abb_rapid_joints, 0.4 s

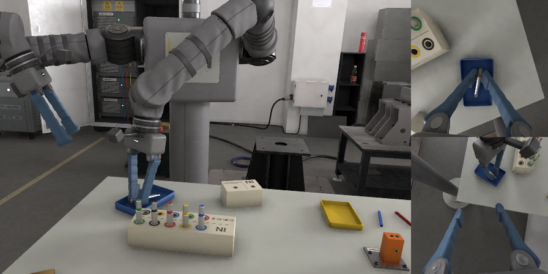R joints 60 76 -51 113 -104 106 -91, 424 -323 165, -3 44 -90, 100 7 0, 82. L joints 111 -15 -133 83 -74 47 19, 488 -158 21, 11 -13 -99, -77 -64 0, 10. Camera 1208 -94 378, -95 12 -28, 12 99 2
T_ROB_R: MoveAbsJ [59.8,76.4,-51.5,113.5,-103.9,105.8,-91.2], vmax, fine, tool0;
T_ROB_R: g_MoveTo 82.0;
T_ROB_L: MoveAbsJ [110.9,-15.1,-132.9,82.6,-74.0,47.2,18.6], vmax, fine, tool0;
T_ROB_L: g_MoveTo 10.2;

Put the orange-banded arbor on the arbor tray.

T_ROB_L: g_MoveTo 25.2;
